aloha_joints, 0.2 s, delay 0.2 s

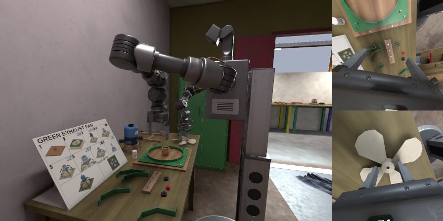R joints 82 46 -123 125 -59 -25 90, 348 -304 40, -1 1 -100, -96 29 1, 55. L joints 107 32 -113 141 -70 -1 -96, 362 219 216, -1 0 -100, -93 36 0, 110. Torso joints 790. Base. Camera 50 949 459, 34 -93 -14, -94 -34 0
[1.871, 0.561, -1.981, 2.454, -1.216, -0.019, -1.678, 1.00, 1.428, 0.799, -2.147, 2.176, -1.034, -0.444, 1.577, 0.50, 0.790, 0.000, 0.000, 0.000]

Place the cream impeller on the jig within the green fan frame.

[1.871, 0.561, -1.981, 2.454, -1.216, -0.019, -1.678, 1.00, 1.424, 0.795, -2.147, 2.173, -1.032, -0.447, 1.577, 0.13, 0.790, 0.000, 0.000, 0.000]
